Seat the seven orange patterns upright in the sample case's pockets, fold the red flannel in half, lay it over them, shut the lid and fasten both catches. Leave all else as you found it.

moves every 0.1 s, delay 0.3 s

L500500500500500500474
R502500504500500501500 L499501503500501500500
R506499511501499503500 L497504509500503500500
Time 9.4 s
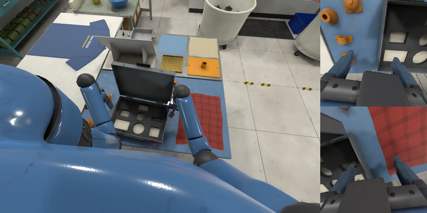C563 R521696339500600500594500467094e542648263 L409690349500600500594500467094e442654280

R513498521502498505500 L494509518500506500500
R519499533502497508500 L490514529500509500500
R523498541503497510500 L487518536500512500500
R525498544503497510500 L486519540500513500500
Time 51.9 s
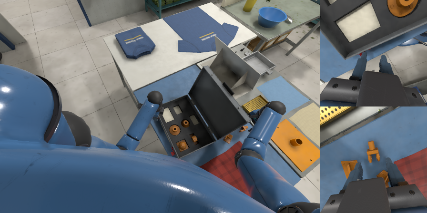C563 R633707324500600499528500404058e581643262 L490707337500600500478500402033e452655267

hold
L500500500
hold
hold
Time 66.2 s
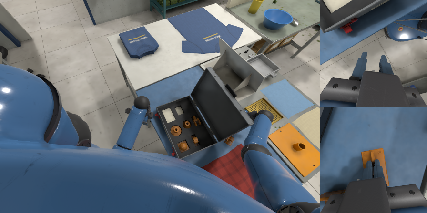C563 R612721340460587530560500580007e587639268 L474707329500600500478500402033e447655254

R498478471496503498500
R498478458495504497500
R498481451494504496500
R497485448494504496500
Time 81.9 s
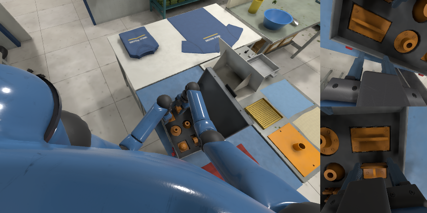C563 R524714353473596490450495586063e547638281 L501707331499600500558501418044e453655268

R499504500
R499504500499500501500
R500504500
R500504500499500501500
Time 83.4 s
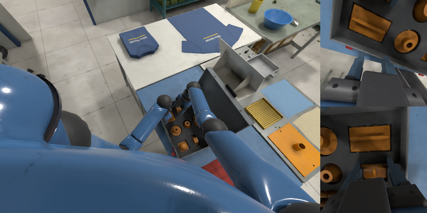C563 R525717354469594483450499587063e548631290 L501707331500600500558500418044e453655268

R500496501
R500488500
R503482495500502500500 L501500500500498500500
R509480486500504499500 L503500500500496500500
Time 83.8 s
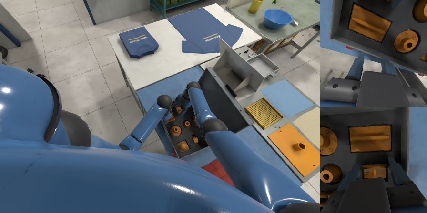C563 R525718354469593483450499587071e548631290 L501707331500600500558500418044e453655268

R513480478501506497500 L505499500500494500500
R519485468501509496500 L510499501500490500500
R525490459501512495500 L515500502500485500500
R528493454501513495500 L518500503500482500500
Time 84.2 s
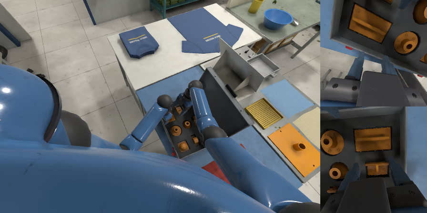C563 R527711351469594484452499588071e549638282 L502707331500600500560500420044e454655268

R528495453500514495500 L519499503500481500500
R528497454500514494500 L519499503500481499500
R529498454501513494500 L518500503500481499500
R529498454501513494500 L518500503500481500500
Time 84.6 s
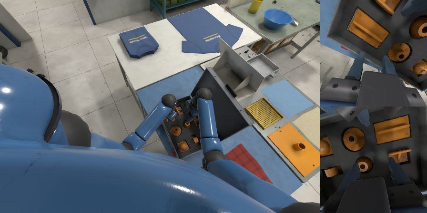C563 R537705334474596492468499595071e552650260 L508707333499600500576500435044e457655272

R529498455500513495500 L518499503500481500500
R532498456500513495500 L518499503500481500500
R535499457500513495500 L519500503500481500500
R537500460500512496500 L519499504500481499500
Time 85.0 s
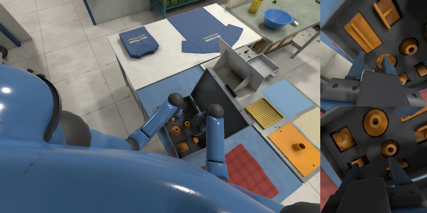C563 R550704314481598498488500599071e553655236 L516707334500600500592500460044e462654276

R540500463499512496500 L518499504500481499500
R543500467499512497500 L518500503500481500500
R546501471499512497500 L519500503500481500500
R550503482498512497500 L518500503500481500500
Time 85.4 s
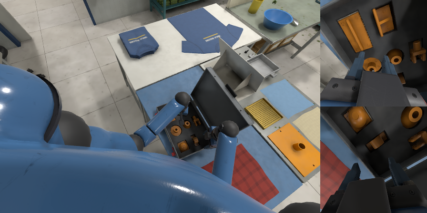C563 R565703296487599502508499600071e549655219 L524706336500600500599500489044e467652280

R552504496498512497500 L518500503500482500500
R552505510498512496500 L516500503500484500500
R551505521498511496500 L513500503500486499500
R549504527499511497500 L510499502500490499500
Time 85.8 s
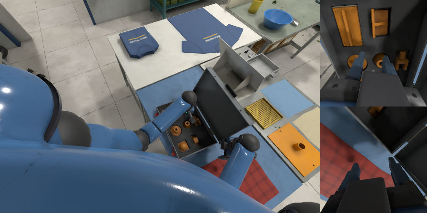C563 R588704284492600502528500596071e546655221 L534707338500600500598500522044e475650285

R545503529499511497500 L506500501500494500500
R538503526499509497500
R531502522499507498500
R522501516499505498500 L499499499
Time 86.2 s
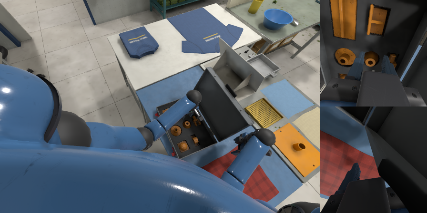C563 R607706292496600502543500590071e556655232 L538707338500600500592500539044e477648286

R514501510500503498500
R506500504
hold
R499500500500500500500
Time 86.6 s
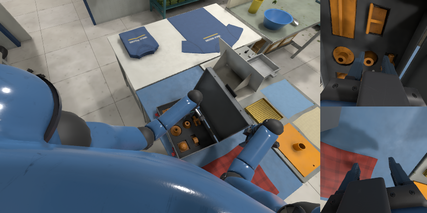C563 R621707301499600500553501585071e567653244 L539707338500600500591500541044e478648287

R499500500
hold
B497500493
B493501481
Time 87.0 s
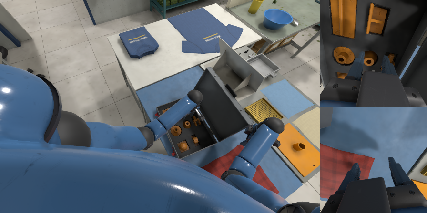C563 R623707303500600500554500584071e568653245 L539706338500600500591500540044e478648287

B488501467
R500499497 B483501455
B478502444
B475503436
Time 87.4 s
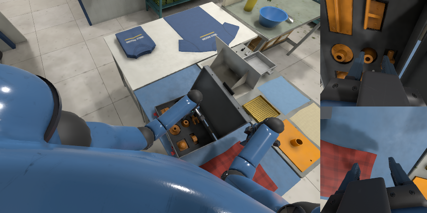C563 R623707302500600500554501584071e568652245 L539707338500600499591500540044e477648286

B474503431
B474503429
B474503430
B476503435
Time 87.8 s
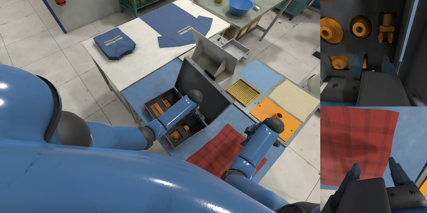C563 R623707303500600500554500584071e567653248 L539707338500600500591500540044e476648288

B478503442
B482502451
B487501464
B492501477
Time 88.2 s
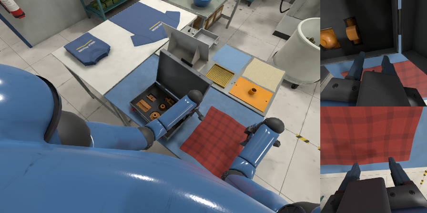C563 R623707303500600500554500584071e568653248 L539706339500600500591500540044e477648288

hold
hold
L500501502
hold
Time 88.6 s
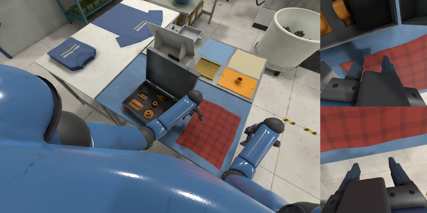C563 R623707303500600500554500584071e568653246 L539706339500600500591500540044e478648288

hold
hold
hold
hold
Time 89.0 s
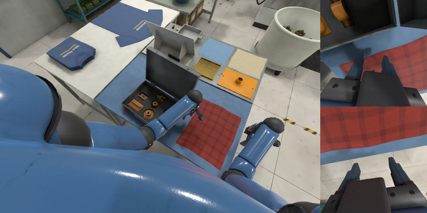C563 R623707302500600500554500584071e568653244 L539707338500600500591500540044e478648286

hold
R492500502500500500473 L503500501500497500500
R483500504 L506500500500494500500
R475500506500501500500 L511500500500490500500
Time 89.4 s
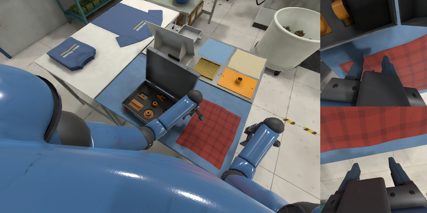C563 R623707303500600500554500584071e568653245 L539707339500600500591500540044e478648287

R471499507 L515500501500485500500
R476500505 L517500502500483500500
R486500504 L518501502500482500500
R494501502 L519501502500482500500
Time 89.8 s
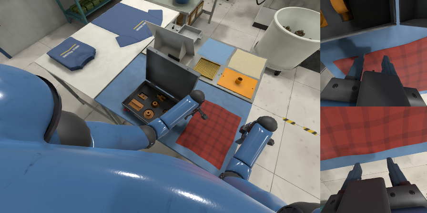C563 R614707305500600500554500584056e565653243 L543707339500600500586500551044e480647288

L518501502500483500500
L516500501500485500500
L512500500500488499500
L508500501500492499500
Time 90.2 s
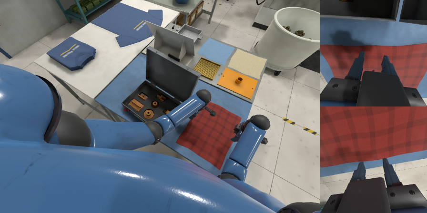C563 R609708306500600500554500584044e562654242 L551707340500600500568500573044e487643291

R499499500 L504500501500495500500
L502499500
hold
hold
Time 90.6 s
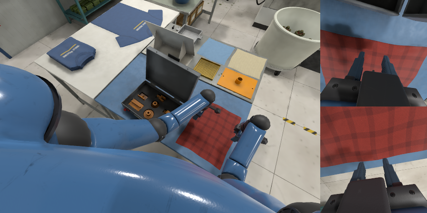C563 R609708306500600500554500584044e562654242 L556708340500600500556500583044e491640294

R500508499 L500508499
R500517499 L500517498
R500527498500500499500 L500527497501499500500
R500534498 L500534497
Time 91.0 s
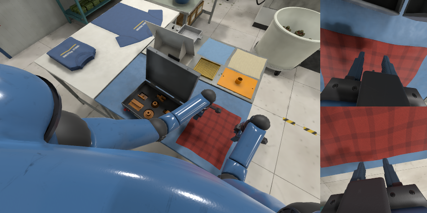C563 R609708306500600500554500584044e562654242 L556708340500600500555500584044e492640294

R500531499 L499531498
R500522500 L500522499
R500513500 L500513500
R500506500 L500506500
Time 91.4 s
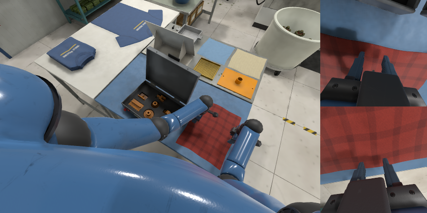C563 R609721305500600500554500584044e562654241 L556721339500600500554500584044e493638294

L500502500
hold
hold
R500502499500500500490 L500502500500500500490
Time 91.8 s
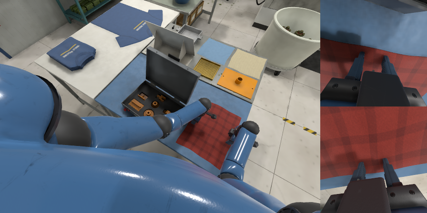C563 R609725306501600500554500584044e562654242 L556726339500600501554499584044e496636296

R500502499500500500490 L499502500500500500490
R500502499500500501490 L499502500500500500490
hold
R500502500500500500490
R499502500500500500490 L500502500500500500490
